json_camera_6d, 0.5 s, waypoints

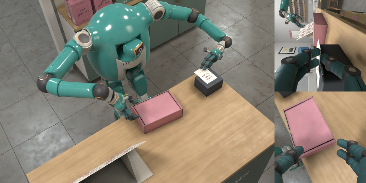R -16 89 1589, 62 38 69, 10 84 -54, 65, tips 0 -42 145, 12 40 147, -12 41 147. L 389 -136 1861, -64 70 -32, 17 54 82, 0, tips 0 7 145, 12 -7 147, -12 -8 146. Base. Camera 1459, -8 -63 -77
{"right": {"position": [-0.016, 0.089, 1.589], "rotation": [0.780, -0.400, -0.481, 0.095, 0.836, -0.540], "gripper": 0.065, "thumb": [0.000, -0.042, 0.145], "index": [0.012, 0.040, 0.147], "middle": [-0.012, 0.041, 0.147]}, "left": {"position": [0.389, -0.136, 1.861], "rotation": [-0.746, -0.474, 0.467, 0.173, 0.540, 0.824], "gripper": 0.000, "thumb": [0.000, 0.007, 0.145], "index": [0.012, -0.007, 0.147], "middle": [-0.012, -0.008, 0.146]}, "base": [0.000, 0.000, 0.000]}

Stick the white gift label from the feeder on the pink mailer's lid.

{"right": {"position": [-0.016, 0.089, 1.589], "rotation": [0.780, -0.400, -0.481, 0.095, 0.836, -0.541], "gripper": 0.066, "thumb": [0.000, -0.042, 0.145], "index": [0.012, 0.041, 0.147], "middle": [-0.012, 0.041, 0.147]}, "left": {"position": [0.393, -0.165, 1.837], "rotation": [-0.747, -0.475, 0.465, 0.226, 0.476, 0.850], "gripper": 0.000, "thumb": [0.000, -0.003, 0.141], "index": [0.012, 0.001, 0.143], "middle": [-0.012, -0.001, 0.144]}, "base": [0.000, 0.000, 0.000]}
